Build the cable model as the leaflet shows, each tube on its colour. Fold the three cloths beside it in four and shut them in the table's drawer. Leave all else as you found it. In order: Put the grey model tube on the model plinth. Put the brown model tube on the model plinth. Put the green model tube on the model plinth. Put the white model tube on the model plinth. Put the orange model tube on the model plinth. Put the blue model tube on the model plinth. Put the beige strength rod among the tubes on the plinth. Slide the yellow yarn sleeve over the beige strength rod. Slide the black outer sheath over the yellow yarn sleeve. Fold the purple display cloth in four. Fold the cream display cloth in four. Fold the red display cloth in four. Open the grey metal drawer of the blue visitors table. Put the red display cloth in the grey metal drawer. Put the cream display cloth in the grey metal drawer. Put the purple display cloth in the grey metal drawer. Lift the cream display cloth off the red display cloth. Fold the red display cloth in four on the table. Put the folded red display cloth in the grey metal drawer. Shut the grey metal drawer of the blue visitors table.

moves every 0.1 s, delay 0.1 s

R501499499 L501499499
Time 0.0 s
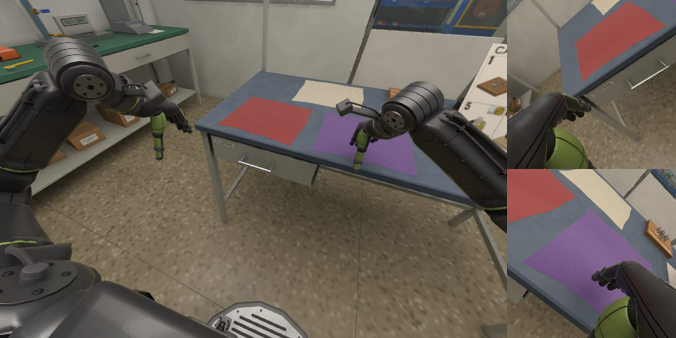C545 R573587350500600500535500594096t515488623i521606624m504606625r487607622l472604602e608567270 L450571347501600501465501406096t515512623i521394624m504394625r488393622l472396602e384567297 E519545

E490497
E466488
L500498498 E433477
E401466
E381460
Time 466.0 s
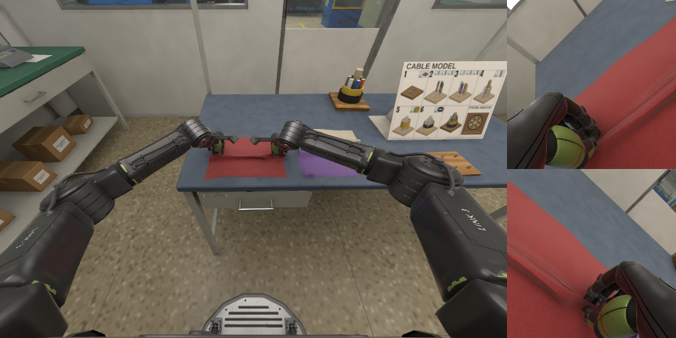C548 R522626381500600507497493600000t517546621i521560624m504561624r487558622l472560609e583573305 L468625384501600507487507401000t516450620i521442624m504443624r487444622l473442609e410583301 E500548

Ri499490497 Ll500501500
Lt502492496r500501500l500501500
hold
Rm500496498r500499500l500499500 Lt502491496
hold
R502502498 L499503499m500502500
R502501498 L499502499r500501500
R501500499m501496499 L499500498
R501498499 L498499498i500510497l500501500
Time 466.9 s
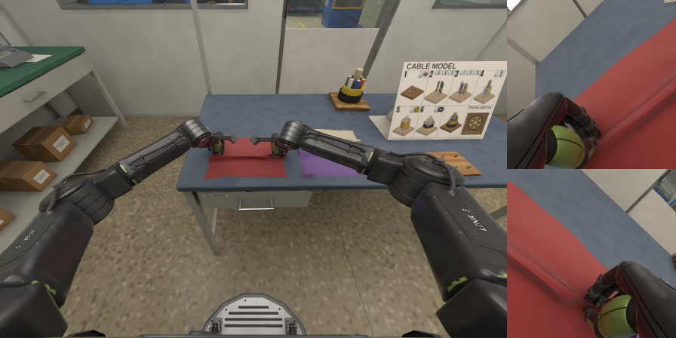C548 R522626381500600506497494600000t516545621i521560625m504560624r487557622l472558609e583573304 L468625384501600507487507401000t516450620i521443625m504445623r487446622l472443609e410583301 E500548

R501496499 L499496499
R501493499t501512495 L499493499
R500490499 L500490499t502490496i499511496m500502499l500501500
R500488499 L500489499t499507505i499503501m500501502r500505500l500505500
R500491499i500489497 L501492499i499504501l500506500
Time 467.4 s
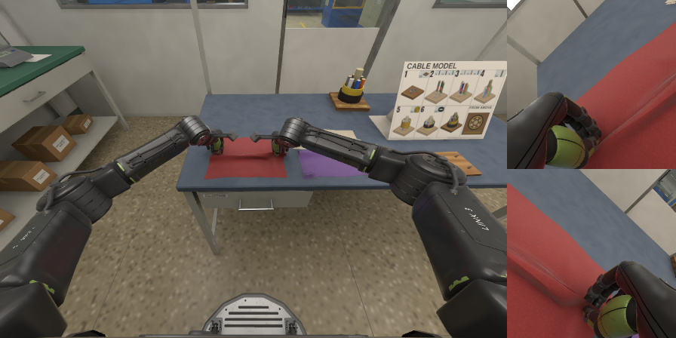C548 R522623380500600506497494600000t516545621i521560625m504560625r487557622l472558609e584571304 L468622384501600507487507401000t515452621i521443626m504445624r487447622l472445609e410582301 E500548

Rr500499500 Lt500505503i500506500m500502501r500502500l500502500
Rm500495498l500499500 L500498499m500502500
Rt501513494i499489496 Lt501491497i500508497m500502499
L500499499t502485494i499509496m500503498
Lt501495498i499504498m500500499
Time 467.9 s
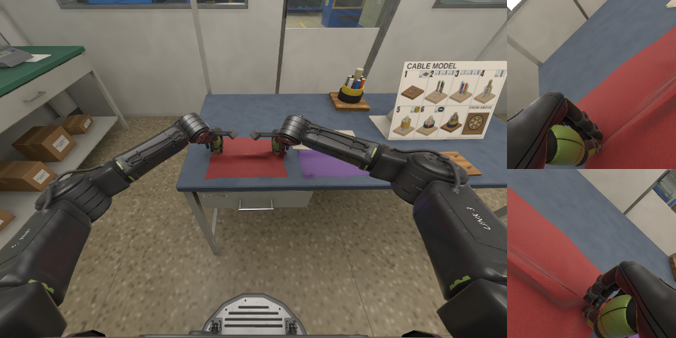C548 R522622380500600506497494600000t517545621i521559625m504560624r487556622l472557609e584571304 L468621384501600507487507401000t514456624i522448626m504447625r487449622l472448609e410581301 E500548

Lt501497499m500499500
L501498499t501499500i499503499l500499500
L501497499t501501500i500501500m500500501r500498500l500498500
L501495500t501508500i500495500m500496501r500493500l500495500
L501494501499500500500t501507500i500497499m500498500r500495500
L501493501t501510501i500490501m500493500r500492500l500492500
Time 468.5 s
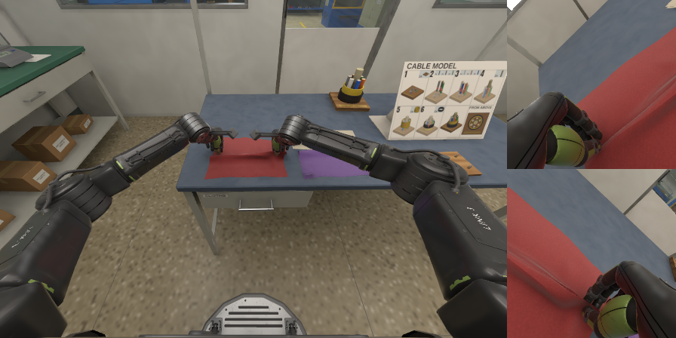C548 R522622380500600506497494600000t516545621i521559625m504560624r487556622l472557609e584571304 L468620384501600507487507401000t515460624i521445626m504445625r487445622l472444609e411581301 E500548

L501494500499500500500t500504501i500497500m500497500r500497500l500496500
L501496500499500500500t500509500i500492500m500491500r500491500l500493500
L501497500499500501500t500504500i500497499m500496500r500496500
L500498500499500501500t500510500i500490500m500490501r501491500l501489500
L500498500499500500500t500505500i500495500m500496500r500495500l501494500
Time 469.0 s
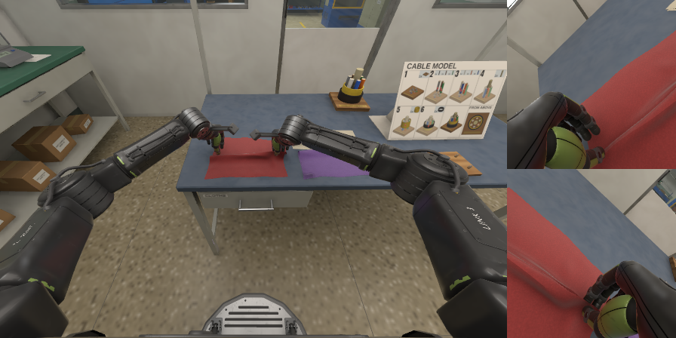C548 R522622380500600506497494600000t516545621i521559625m504560624r487556622l472557609e584571304 L469619385500600504487504401019t515470624i521436625m504436625r487436622l472435610e412579302 E500548

L500499500499500500500t500511500i500490500m500489500r500490500l501489500
L501499500499500500500t500505500i500496500m500495500r500495500l500496500
L501499500499500500500t500510500i500491500m500490500r500490500l500490500
L500499500499500500500t500504500i500496500m500496500r500495500l500496500
L500502499t500508500i500492500m500492500r500492500l500492499
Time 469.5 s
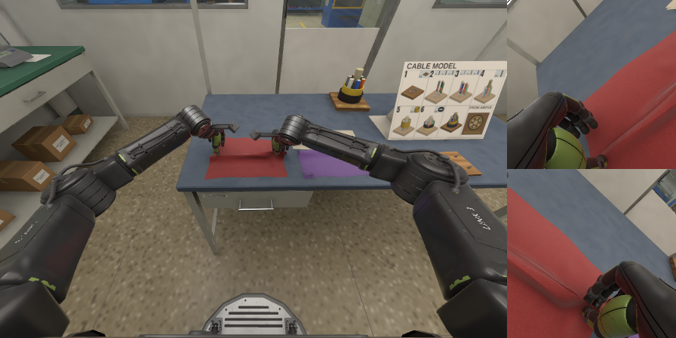C548 R522622380500600506497494600000t516545621i521559625m504560624r487556622l472557609e584571304 L469619385500600502487502401042t515481625i521425626m504424625r487424622l473422610e413579303 E500548

L501505499t500501500i500499500m500498500r500499500l500497500
L501507499t500506500i500494500m500495500r500495500l500494500
L500507499t500501500i500500499m500501500r500500499l500498500
L500507499t500505500i500495500m500496500r500495500l500497500
L500506499t500501500i500499500m500499500r500499500l500500499
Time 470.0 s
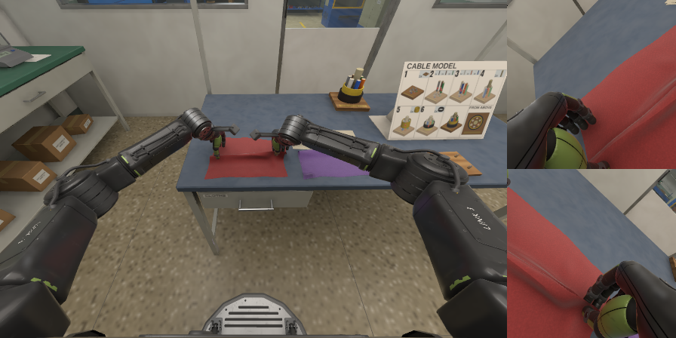C548 R522622380500600506497494600000t516545621i521559625m504560624r487556622l472557609e584571304 L469622385500600502487502401053t515487625i521419625m504419625r487419621l473416609e413581303 E500548

L500504499t500503500i500496500m500496500r500496500l500498500
L500503499
Ll500498500
hold
hold
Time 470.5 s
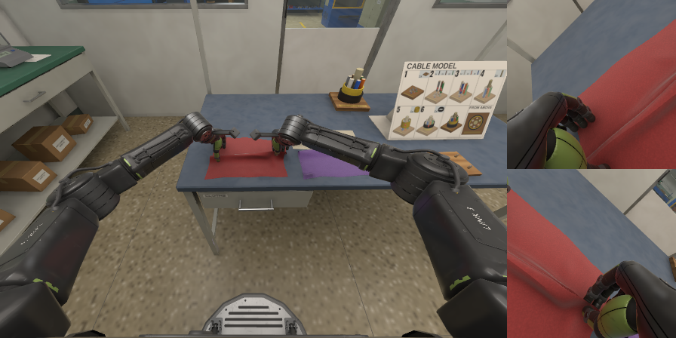C548 R522622380500600506497494600000t516545621i521559625m504560624r487556622l472557609e584571304 L469624385500600502487502401060t515490625i521415625m504416625r487415621l472413609e413581302 E500548

L500499499
L500500499
hold
L500501499
L500501499
hold
L500502499t501501500
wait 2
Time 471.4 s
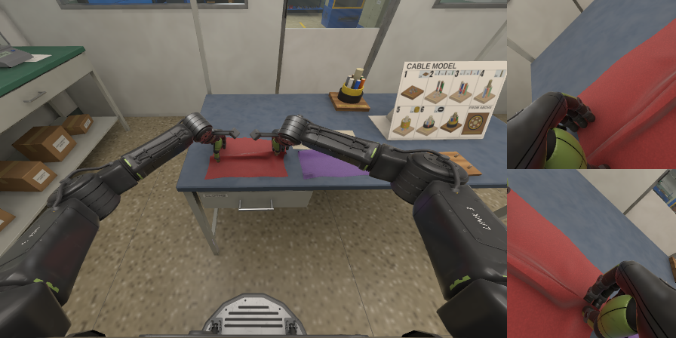C548 R522622380500600506497494600000t516545621i521559625m504560624r487556622l472557609e584571305 L469625386500600502487502401060t514491624i521415625m504416625r487415621l472413609e414582303 E500548

L500501498
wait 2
Lt501499500i500501500r500506500l500506500
L500501498t501491500i500505500m500502500
L500501497t501483499i500509500m500505500
L499501496t502476497i500513499m500507499r500503500l500502500
L499501496t501478496i500512499m500509499r500505500l500504500
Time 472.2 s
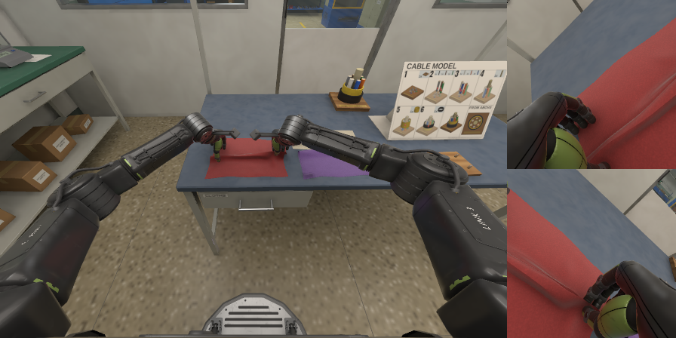C548 R522622380500600506497494600000t516545621i521559625m504560624r487556622l472557609e584571305 L469625385500600502487502401046t515481624i521422625m504418625r487420621l472419609e413582302 E500548

L499501496i500510499m500509499r500508500l500508500
L500500496t500496499r500508500
L500500496t500504501i499500500m500503500r500503500l500503500
L500500496t499511503i500496501m500500501r500499500l500499500
L499501496t499514503i500494501m500499501r500497500l500498500
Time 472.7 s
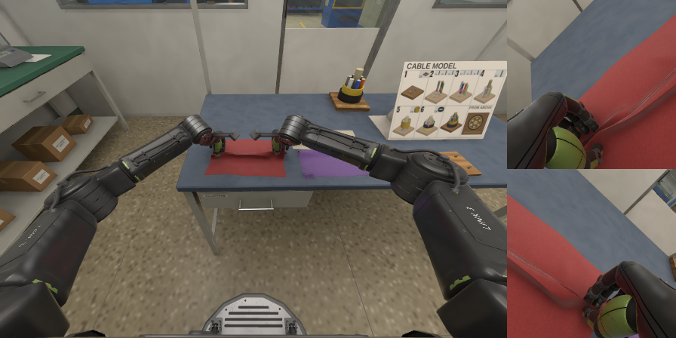C548 R522622380500600506497494600000t516545621i521559625m504560624r487556622l472557609e584571305 L469625383501600502487502401021t516466622i521432624m504428624r487429621l472426609e412582301 E500548

L499501496t499509502i500497501m500501501r500500501l501500500
L499501496500500500500t499508502r500501500l500501500
L499502496t500504501m500501500r500505500l500505500
L499502496t501494499i500504499m500502499r500505500l500505500
L499502496t501484496i500508498m500504498
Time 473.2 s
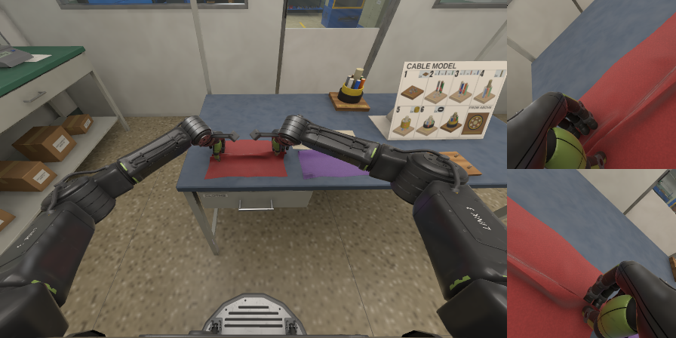C548 R522622380500600506497494600000t516545621i521559625m504560624r487556622l472557609e584571305 L468625382501600503487503401031t515474624i521429625m504429625r487430622l472428609e411583301 E500548

L499501496501500500500t502480494i500511497m500505498l500502500
L500500497m500504499r500502500l500502500
Lt501490497i500506499m500504500r500503500l500503500
Lt500497500r500503500l500503500
Lt500500502i500502501r500503500l500503500
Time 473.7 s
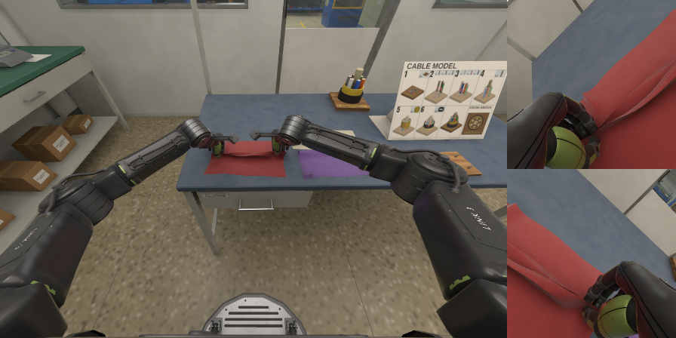C548 R522622380500600506497494600000t516545621i521559625m504560624r487556622l472557609e584571304 L468625381501600503487503401002t517454618i521439623m504435623r487434622l472432609e410583300 E500548

L500499499t499504502i500501501m500501501r500503500l500503500
Lt499506503i500499501r500504500l500503500
Lt499507503l500503500
Lt499507503i500498501m500500501r500503500l500503500
Lt499506502i500498501
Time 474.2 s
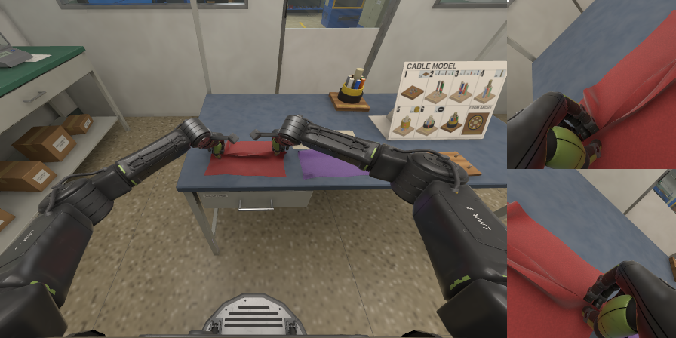C548 R522622380500600506497494600000t516545621i521559625m504560624r487556622l472557609e584571305 L468625381501600504487504401008t516460622i521438624m504436625r487440622l472438609e410583300 E500548

hold
Lr500501500l500501500
Lt500504501
L500501498t500505501
L500501497t499506502m500502501r500497500l500497500
L500501496t500501501m500501500r500500499l501500500
L500501496501500500500t500495499i500503499m500502499
L499501496t501486495i500508498m500504498r500502500l500502500
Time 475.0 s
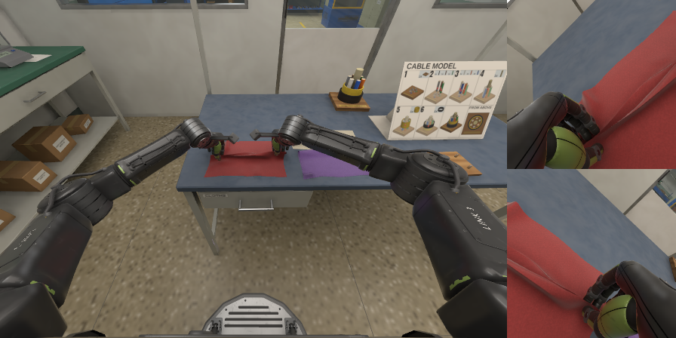C548 R522622380500600506497494600000t516545621i521559625m504560624r487556622l472557609e584571305 L468625381501600504487504401009t515462623i521438625m504438625r487440621l473438609e410583300 E500548

Lt502483493i500511497m500505498r500502500
L499500498501500500500l500501500
L500499497l500501500
L500500496t501488495m500503499r500501500
L500500497501500500500i499508497l500501500
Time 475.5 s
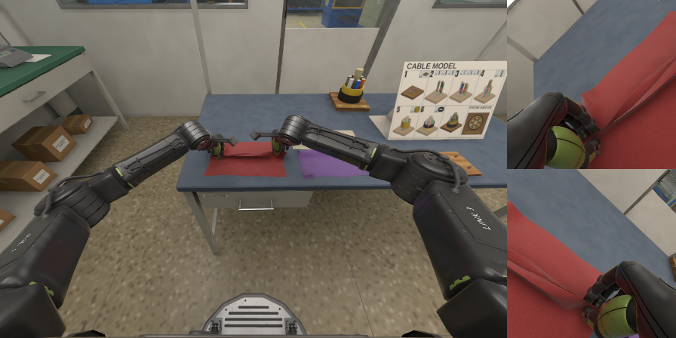C548 R522622380500600506497494600000t516545621i521559625m504560624r487556622l472557609e584571304 L468625379501600505487505401000t516456621i521441624m504441624r487442621l472440609e408584299 E500548

Lt501488495r500501500l500501500
L500500498t501487495i499509497m501503499r500501500
Ll500501500
L500501499
L500501499i500510497m500504499r500501500l500501500
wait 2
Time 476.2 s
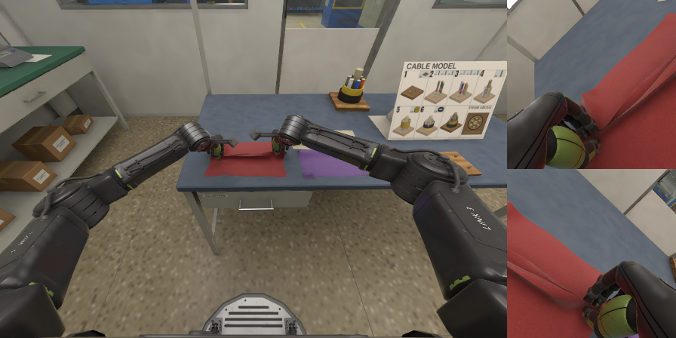C548 R522622380500600506497494600000t516545621i521559625m504560624r487556622l472557609e584571305 L468625379501600506487506401000t516456622i521441625m504441624r487444621l472442609e408584299 E500548

Lt501487494r500501500l500501500
Lm500504498
R500498499 L500500499t501486494
R500496498 L500498499
R501494498 L500496499i499511497m500504499
R501492498 L501492499i499511496
R501491498 L501489499m500505499r500501500
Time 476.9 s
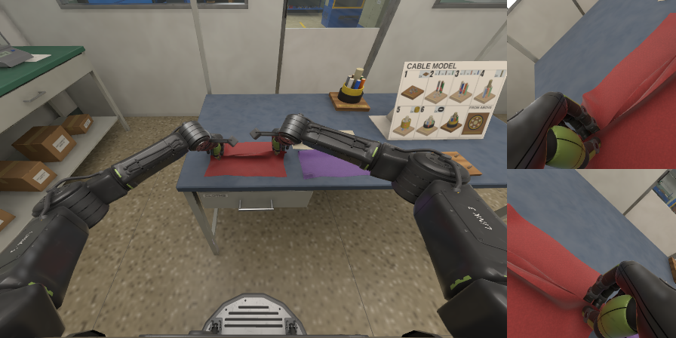C548 R522620380500600506497494600000t516545621i521559625m504560624r487556622l472557609e584571304 L468625379501600506487506401000t516455622i521441625m504441624r487445621l472443609e408584298 E500548

R501489499 L500487500t501485494i499511496l500501500
R500487501 L500486501
R500485502501500500500 L500484502
R500483502 L500483503501500500500i499512496m501505498r500501500
R501482503502500500500 L500481505m501506498l500501500
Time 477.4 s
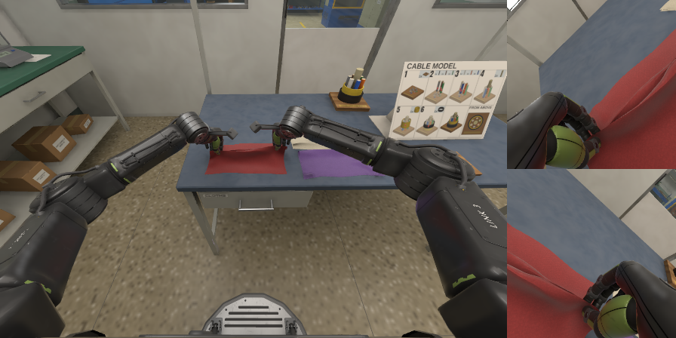C548 R522613381500600507497493600000t516545621i521559625m504560624r487556622l472557609e584567305 L468617380501600506487507401000t516455622i521441625m504442625r487446621l472444609e408581300 E500548

R500482503 L501481505502500500500
R500482504501500500500 L501481506t502485493i500513496
R500481504502500500500 L501481506502500500500
R500481504 L500480506t501484493r500501500
R500482506502500500500 L500482507502500500500i499513495l501501500
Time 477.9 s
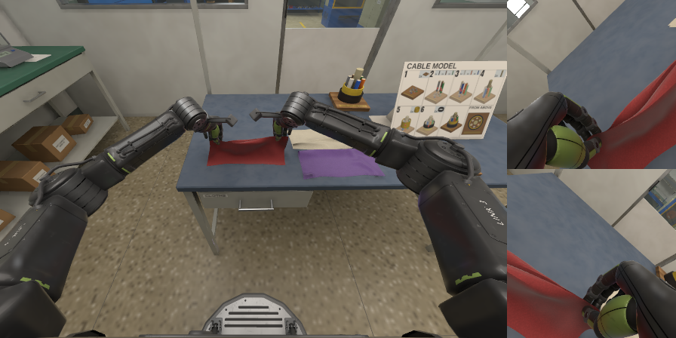C548 R522604383500600510497490599000t516545621i521559625m504560624r487556622l472557609e584564306 L468607384501600509487509401000t517455622i522442626m504443625r487447621l472445609e410577302 E500548

R500483508 L500482510
R500486511502500500500e493491504 L500485512502500500500m500506498
R501488513 L500486513
R501491514502500500500 L500490515502500500500
R500493515502500500500 L501492516502500500500r500501500
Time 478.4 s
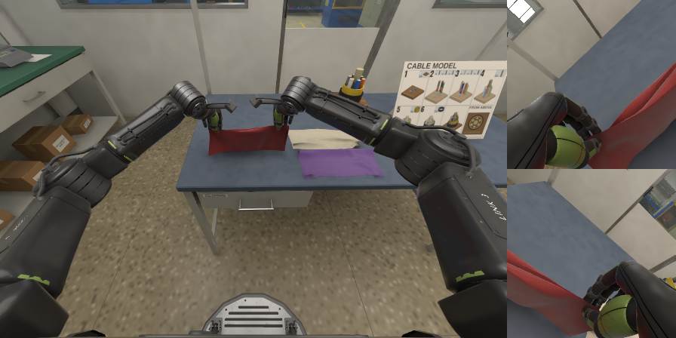C548 R522597390500599512497488599000t516545621i521559625m504560624r487556622l472557609e581560308 L468600391501599512487512402000t517455622i522442626m504444625r487448621l473446609e413573305 E500548

R500493517502500500500 L501493517503500500500t500483492m500505497
R501493517502500500500 L500493517e511490507
R500494514502500500500 L500494516502500500500e511491506
R500495511502500500500 L500494513502499500500
R500496509 L500496509
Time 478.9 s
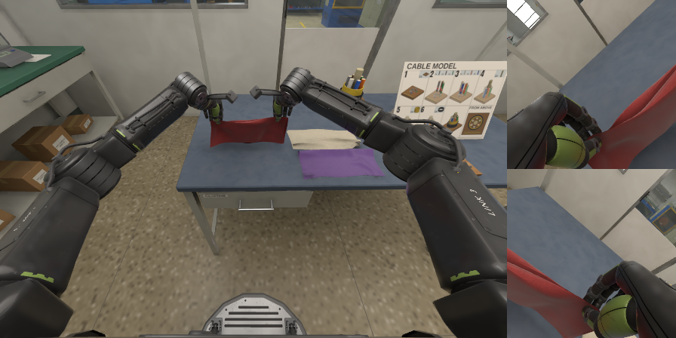C548 R522595399500599515497485599000t516545621i521559625m504560624r487556622l472557609e575558309 L469598400501599515487515402000t517455622i522442626m504444625r487448621l473446609e419569308 E500548

R501497506 L500496507
R500497503501500500500 L500497503501500500500
L500498500
hold
hold
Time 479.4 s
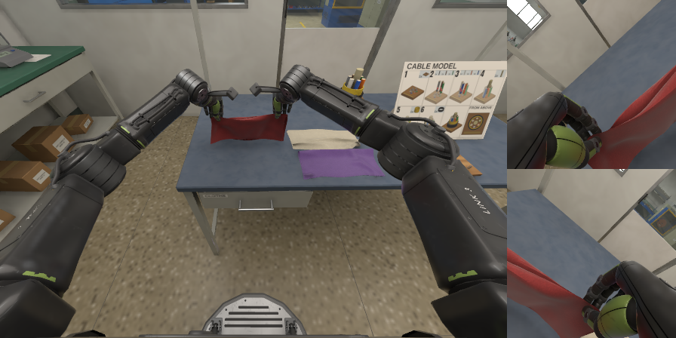C548 R522594401500599516497484599000t516545621i521559625m504560624r487556622l472557609e573558310 L469597402501599516488516402000t517455622i522442626m504444625r487448621l473446609e421569309 E500548

hold
hold
R501500498
hold
hold
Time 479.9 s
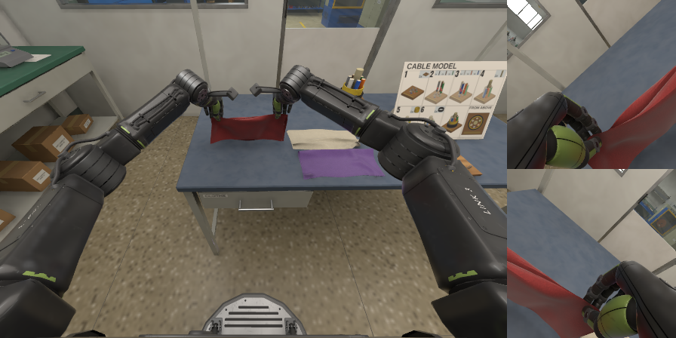C548 R523595401500599516497484599000t516545621i521559625m504560624r487556622l472557609e573558310 L469597402501599516488516402000t517455622i522442626m504444625r487448621l473446609e421569309 E500548

hold
hold
hold
hold
hold
R500502497 L500501497
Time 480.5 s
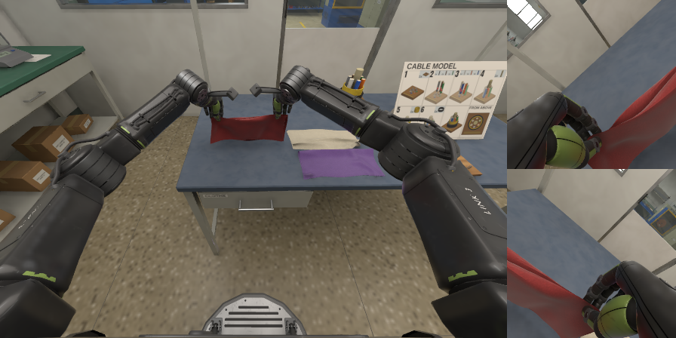C548 R523595401500599516497484599000t516545621i521559625m504560624r487556622l472557609e573558310 L469597402501599516488516402000t517455622i522442626m504444625r487448621l473446609e421569309 E500548

R500505495501500500500 L500504494501501500500
R501508492 L500508492
R500509489501500500500 L500509489502500500500
R500511484502500500500 L500510484503500500500
R500510479503500500500 L500509480503500500500
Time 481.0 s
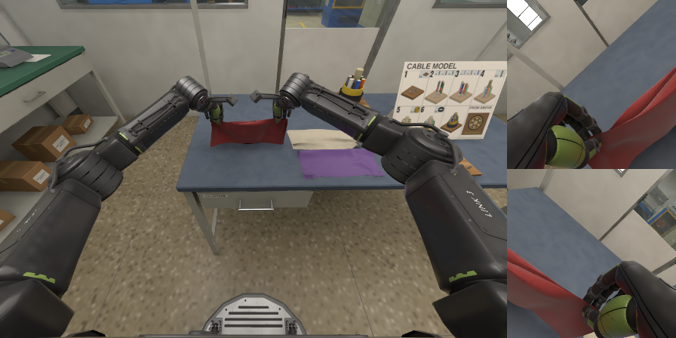C548 R523599397500598518497482598000t516545621i521559625m504560624r487556622l472557609e578562308 L469601399501598518487518403000t517455622i522442626m504444625r487448621l473446609e416573306 E500548

R500508477504500500500 L500508477503500500500
R500506476504500500500e517504493 L500506476504500500500
R500506476504500500500 L500505477504500500500
R500506477504500500500 L500506477504501500500
R500509477504500500500 L500509478504501500500
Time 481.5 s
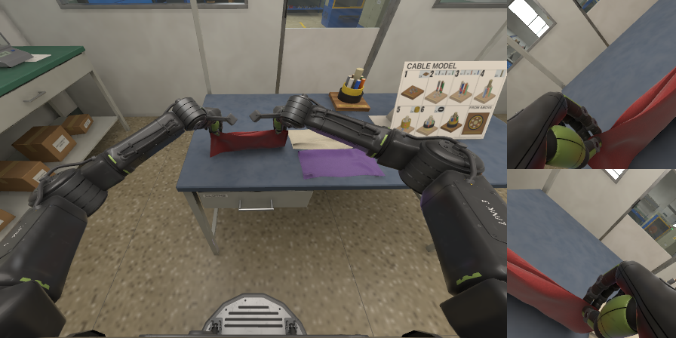C548 R522603386501597525497475597000t516545621i521559625m504560624r487556622l472557609e587565304 L468604388502597526487526404000t517455622i522442626m504444625r487448621l473446609e407579300 E500548

R499512479503500500500 L500511479503500500500e488508489
R499513480503500500500 L500512480503500500500
R500515481503500500500 L500513481504500500500
R500515481504500500500 L500514481504500500500
R500515481504500500500 L500514481503500500500
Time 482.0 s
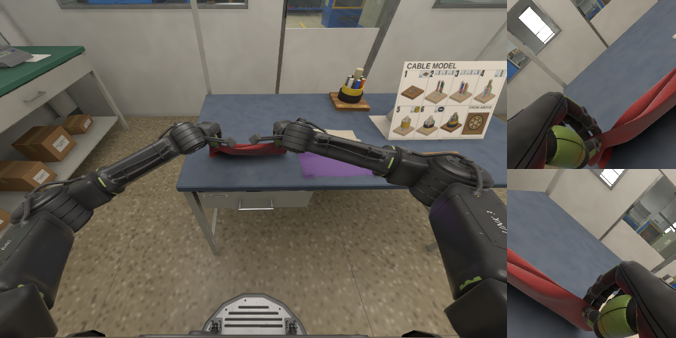C548 R522610376501595532497468595000t516545621i521559625m504560624r487556622l472557609e592572300 L468611377502594533487533406000t517455622i522442626m504444625r487448621l473446609e401585293 E500548

R500514481504500500500 L500514481503500500500
R500515481503500500500e504510494 L500514481504500500500
R500515481503500500500e504509494 L500514481504500500500
R500513481503500500500e504510494 L500512481503500500500
R500511482502500499500e503509495 L500510482502500500500
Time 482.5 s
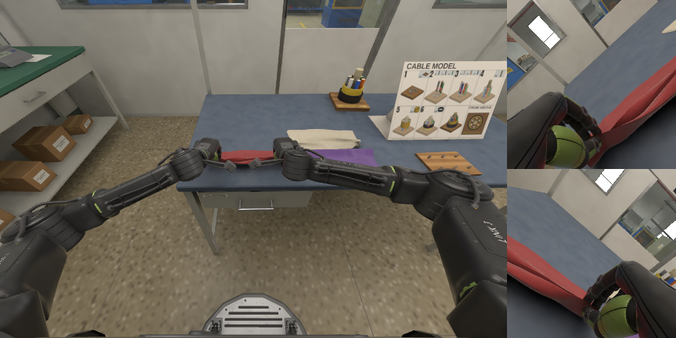C548 R522619366501592538497462592000t516545621i521559625m504560624r487556622l472557609e595578297 L468619368502592539487539409000t517455622i522442626m504444625r487448621l473446609e397591286 E500548

R500509484e502507496 L500507483
R500507486500500500500e502505496 L500504485
R500505487m500495498 L500503487
R500503491 L500502491
R500502494 L501501493
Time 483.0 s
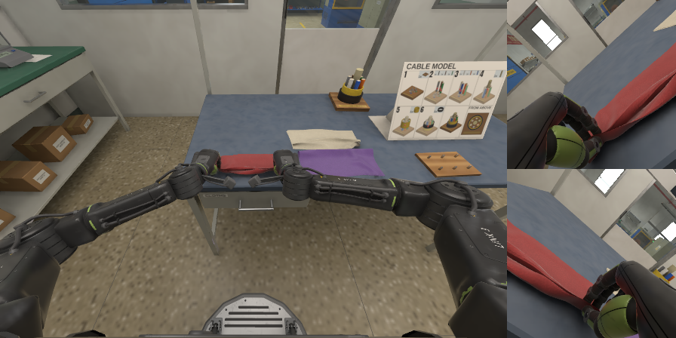C548 R522623359501592539497461592000t516545621i521559625m504560624r487556622l472557609e596581295 L467623361502592540487540409000t517455622i522442626m504444625r487448621l473446609e394593282 E500548

R500501496 L500500496
hold
hold
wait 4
R500498498499500500500t501512495i500490496 L501498498499500500500t500488495i498511496m500503499r500498500l499499500
R501497497498500500500t500506497i500493497m500497499r500501500l500502500 L501497497497500501500t499500499i499504498m500499500r500494500l499494500
